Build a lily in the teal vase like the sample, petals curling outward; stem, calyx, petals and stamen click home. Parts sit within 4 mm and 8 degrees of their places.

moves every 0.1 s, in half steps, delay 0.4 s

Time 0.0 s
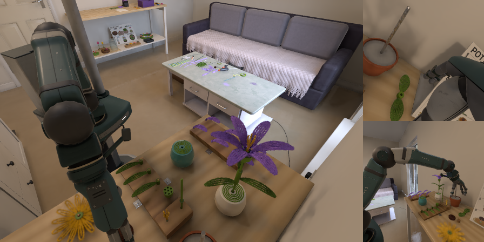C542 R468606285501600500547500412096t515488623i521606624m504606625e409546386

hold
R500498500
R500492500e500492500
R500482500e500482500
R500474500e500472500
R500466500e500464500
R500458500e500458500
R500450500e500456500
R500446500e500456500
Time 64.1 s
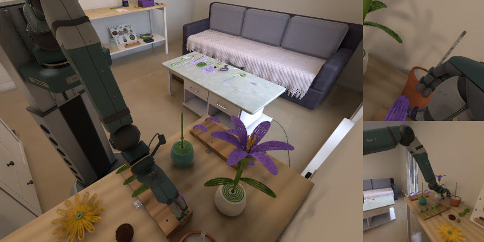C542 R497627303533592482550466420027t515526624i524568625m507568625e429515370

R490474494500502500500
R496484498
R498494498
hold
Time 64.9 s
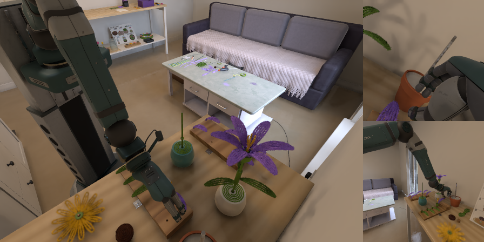C542 R494622301533592481548466419027t515526624i524568625m507568625e427512370

R527436586496478514500
R533424602496474516500
R535420608496470516500
R537418610496470518500
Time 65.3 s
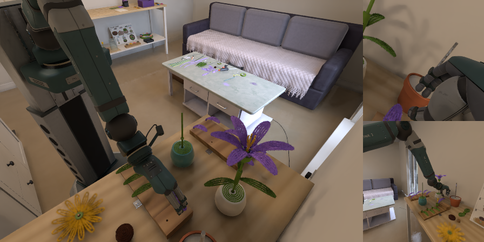C542 R496617308531593482554467423027t515526624i524568625m507568625e427506375

R537418612494468516500
R537422614494466516500
R537430618494466518500
R539456622492462518500
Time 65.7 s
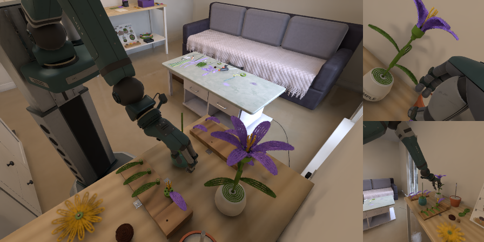C542 R502601329524596483572471437027t515526624i524568625m507568625e424491389

R537490624490460518500
R531532616492462518500
R525560604492466516500
R521580592492468514500
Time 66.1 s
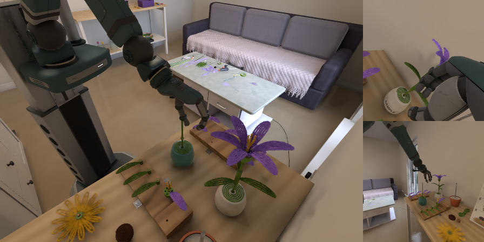C542 R509587352516597483588478458027t515526624i524568625m507568625e419481403

R517586584492470514500
R515588582492470512500
R515588582492470512500
R513588580492470512500
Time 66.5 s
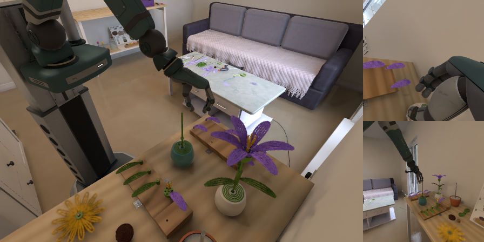C542 R514598373510597479598487483027t515526624i524568625m507568625e425484408

R513582576492472510500
R509566560494478508500
R508546544496484504500
R504522524498492502500
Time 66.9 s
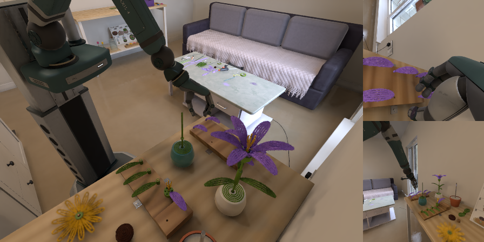C542 R516616389505596474600496505027t515526624i524568625m507568625e437493411

hold
hold
hold
R500514500t500495500i500504500m500504500
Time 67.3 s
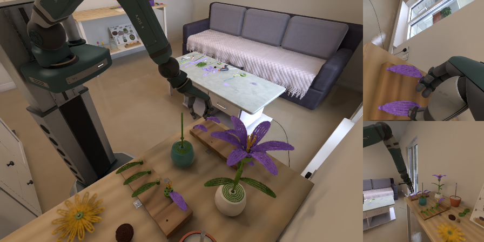C542 R518626398505596471599500517027t515526624i524568625m507568625e443499414

R500528500502502500500
R496540496502504500500
R492542490502506500500t500499500
R484530482502506500500
R478512474500508500500
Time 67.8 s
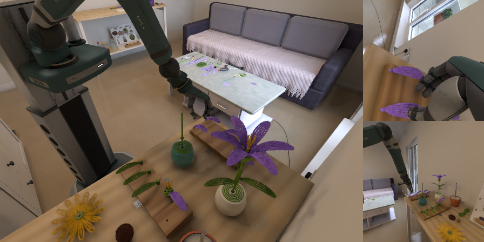C542 R518628398505596471599500517031t515524624i524570625m507570625e445501413

R478500472500508500500
R484500474500506500500
R492500484
hold
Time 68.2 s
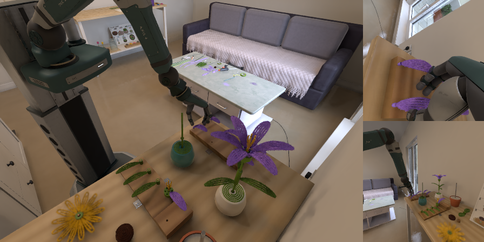C542 R516635396503596473599500513036t515521624i524572625m507572625e447505411

hold
hold
Rt500505500i500496500m500495500
hold
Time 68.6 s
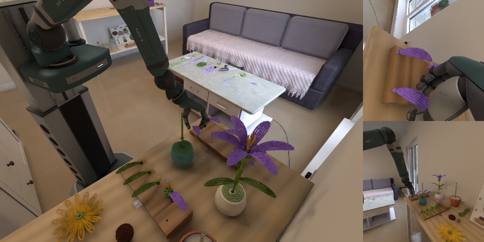C542 R513635392503596473600500510036t515521624i524572625m507572625e446504409

Ri500496500m500495500
Rt500503500i500496500m500496500
Rt500503500i500496500
Rt500501500i499500500m500499500
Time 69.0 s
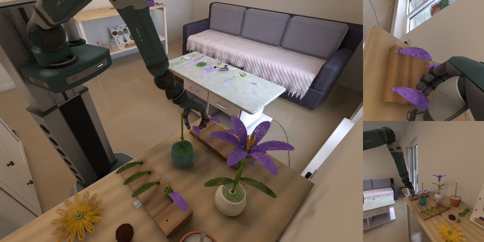C542 R513635392502596473600500510031t515524624i524570625m507569625e446504409

Rt500504499i499499500m500498499
Rt500508498i499497499m500496498
Rt501509498
Rt501509498i500495499m499494498
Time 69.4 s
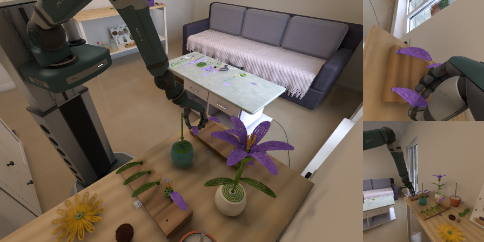C542 R513635392502596473600500510024t515527624i524566625m507566626e446504409

hold
hold
Rt500508498
Rt500508498m500496499
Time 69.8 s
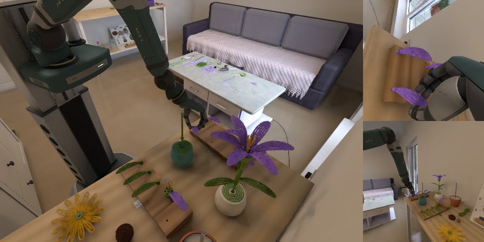C542 R513635392502596473600500510021t515529624i523565625m507565625e446504409

R500494500
R500482500
R490470498500502500500
R472460492
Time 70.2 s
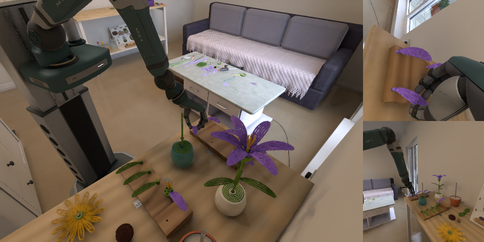C542 R513635392502596473600500510018t515530624i523564625m506563624e446504409

R444450485500506500500
R414438477500510500500t500505499i500497499
R394432461500514500500
R389436441498518500500t500504499
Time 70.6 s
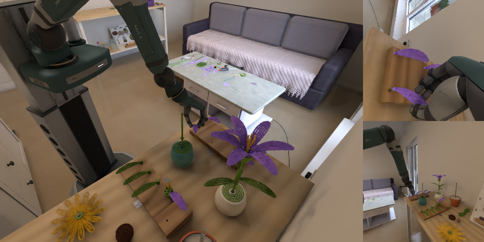C542 R512631391502596473600500509016t515531623i523563625m506562625e443499409

R397448419498524500500m500498500
R409466395498530502500t500503500i500499500
R423480377498532502500t500502500
R435492363498534502500t500501500m500499500
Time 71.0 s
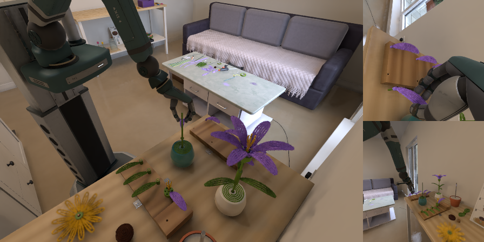C542 R494618386501596472600499501016t515531623i524563625m506562625e427485408

R443498357498534502500t500501500i499500500
R445502355498532502500t501500500
R449504356498530502500
R457506352498526502500i501500500m500500499
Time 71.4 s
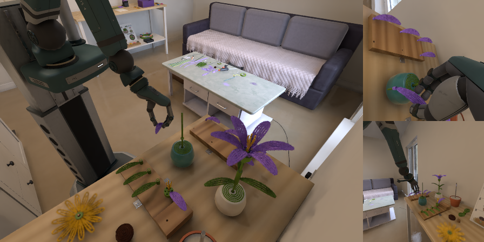C542 R477612365495596472598499481016t515531624i524563625m506562625e417481401

R485512356498520502500t499500500
R527524368498512500500i501501500
R563534391498504500500
R581540421498496500500m500500501
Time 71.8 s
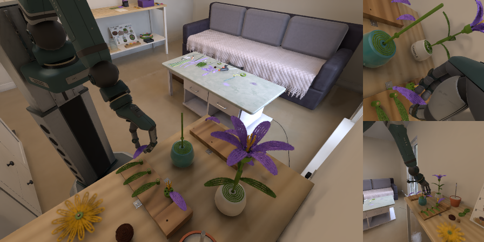C542 R467612337488596473591500460018t516530624i523563625m506562625e414485389

R572538459498494500500i500499500
R548536494498494498500t500502499m500499500
R524526510498496498500
Rt500501500
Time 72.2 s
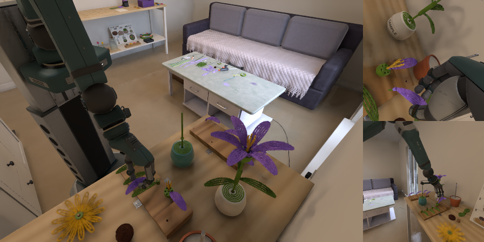C542 R474617313485595474588501453019t515529624i524564625m506563625e420498377

hold
Rt500503500i499498500m500498500
hold
R502502504498498500500t500502500i500499500
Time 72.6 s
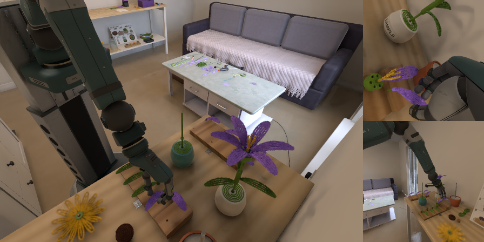C542 R482623311487595473590500456019t515529624i524564625m506563625e425503375

R504502506498496502500
R506502510496492504500m500499499
R508502512494490504500t500501499
R508504514494490502500
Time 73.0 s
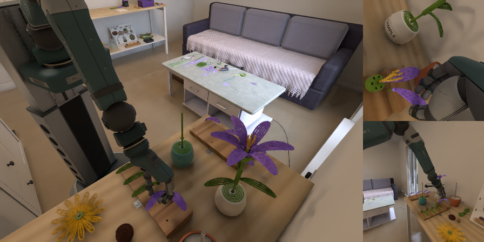C542 R482623311487595472590500457019t515529624i523563625m506563626e425503375

R506502510494490502500
R504502506496494502500
R502500504
hold
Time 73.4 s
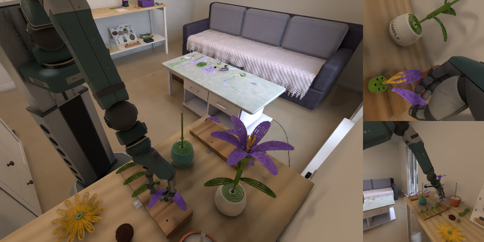C542 R484624313487594468593500462019t515529624i524563625m506563625e426503376

hold
hold
R502504498t501501500
R502508496
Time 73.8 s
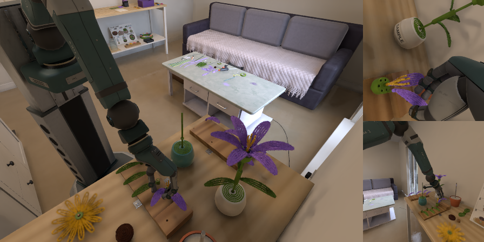C542 R484624314487593466594500465019t515528624i524563625m506563625e426503377

R502510494
R504510496t500502500
R502510498
R500512502
R498512504
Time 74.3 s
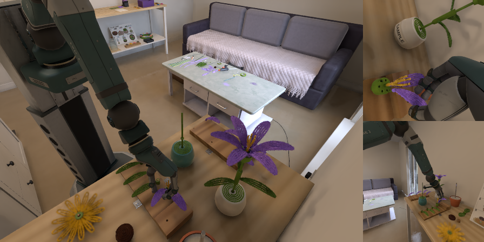C542 R485625313487593466594500465020t515528624i524563625m506563625e427504376

R498512506
hold
hold
hold
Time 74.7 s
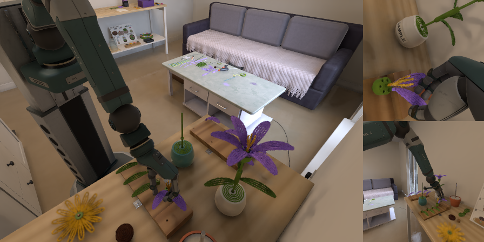C542 R485627313487593466594500465020t515528624i524563625m506563625e427506375

Rt500501500
Rt499500500m500499500
Rt500498500i500502500m500502500
Rt500496500i500505500m500505500
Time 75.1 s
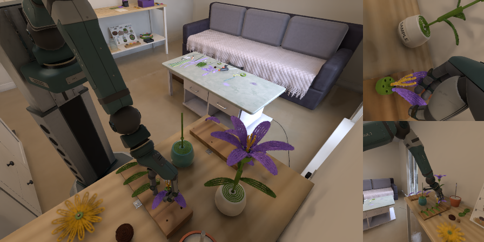C542 R485628314487593466594500465020t515528625i524563625m506563625e428506375

Rt500496500
Rt500498500m500504500
Ri500502500
Rt500501500
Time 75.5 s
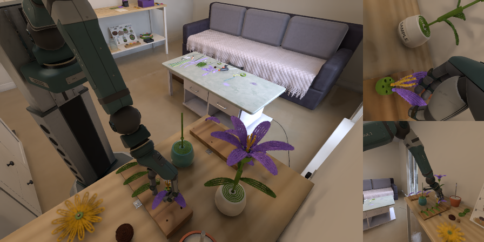C542 R485628314487593466594500465024t515526625i524565625m506565625e428506375

hold
hold
R500496500
R500488500
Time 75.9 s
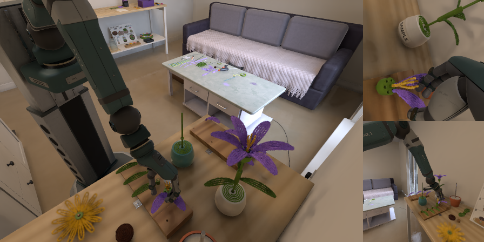C542 R485628314487593466594500465029t515524625i524569625m506568625e428506375

R500482502
R500478500
R500482500
hold
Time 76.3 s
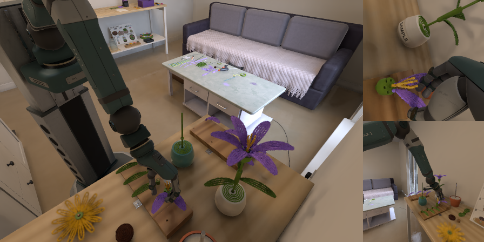C542 R485627314487593466594500465029t515525625i524569625m506568625e427505375

hold
hold
R500500498502502500500t500512500i500488500m500489500
R498502494504506498500t501510498i499496499m500496499
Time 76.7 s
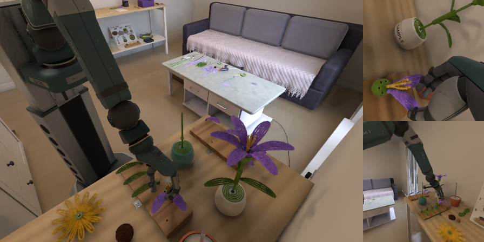C542 R485624314487593466594500465029t515525625i524569625m506568625e426503376

R498502492506510496500t500505500i500496500m500496500
R498502492508510496500t500503499i500498499m500498499
R498502492508510498500t501516495i499490498m500491497
R498502494506508498500t500503500i500496500m500496500
Rt500498501m500500501
